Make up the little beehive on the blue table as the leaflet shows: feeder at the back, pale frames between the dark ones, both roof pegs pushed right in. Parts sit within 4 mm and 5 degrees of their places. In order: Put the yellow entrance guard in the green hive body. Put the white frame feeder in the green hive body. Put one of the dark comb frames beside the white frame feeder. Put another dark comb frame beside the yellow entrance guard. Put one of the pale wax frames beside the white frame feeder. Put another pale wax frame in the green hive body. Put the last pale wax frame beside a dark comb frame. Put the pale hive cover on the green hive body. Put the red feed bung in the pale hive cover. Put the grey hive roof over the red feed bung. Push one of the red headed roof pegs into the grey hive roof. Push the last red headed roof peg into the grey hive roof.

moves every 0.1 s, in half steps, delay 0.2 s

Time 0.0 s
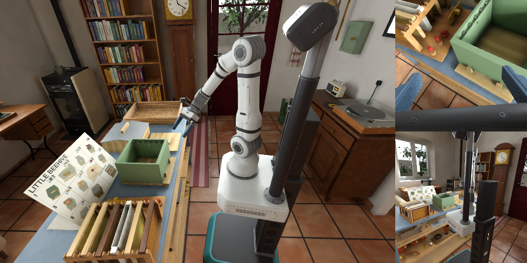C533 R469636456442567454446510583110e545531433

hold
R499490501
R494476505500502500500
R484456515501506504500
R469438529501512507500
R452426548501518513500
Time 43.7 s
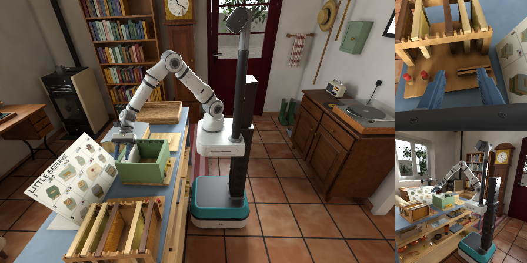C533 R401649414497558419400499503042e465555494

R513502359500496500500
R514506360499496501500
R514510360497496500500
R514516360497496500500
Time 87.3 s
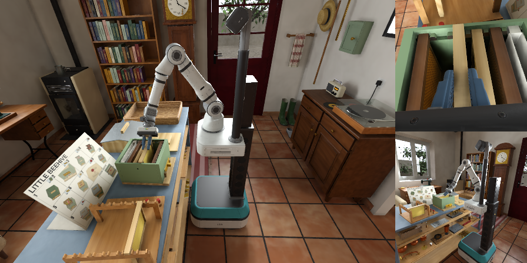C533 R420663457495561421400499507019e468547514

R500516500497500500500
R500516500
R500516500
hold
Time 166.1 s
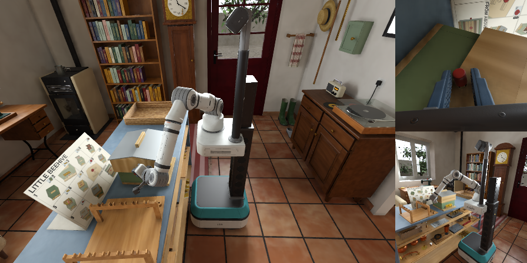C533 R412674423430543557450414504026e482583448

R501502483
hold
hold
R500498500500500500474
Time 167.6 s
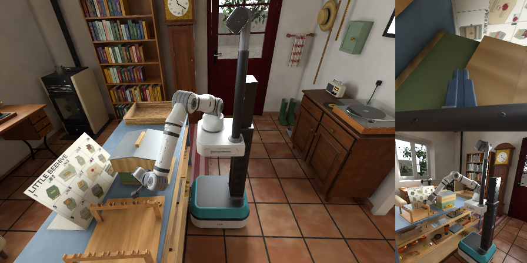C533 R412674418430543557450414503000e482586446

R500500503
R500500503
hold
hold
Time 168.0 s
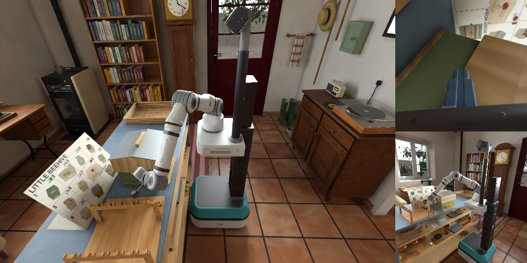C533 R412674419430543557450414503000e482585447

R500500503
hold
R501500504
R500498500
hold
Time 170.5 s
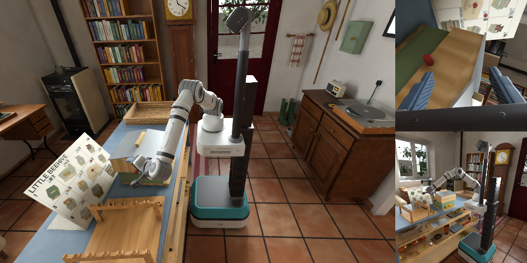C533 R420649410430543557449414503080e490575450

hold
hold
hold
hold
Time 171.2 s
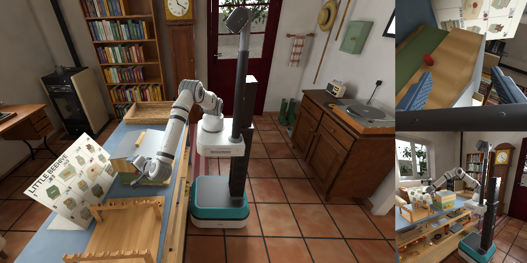C533 R420649410430543557449414503080e490575450

done
